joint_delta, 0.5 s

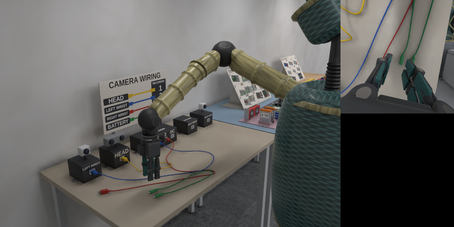R joints 117 3 62 100 -65 -62 16, 624 209 901, 0 1 -100, -92 38 0, 36. Torso joints 576. Base. Camera -121 969 1485, 61 -73 -30, -77 -63 -3

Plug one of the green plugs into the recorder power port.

R487502493518485512476500 T501 B500500500
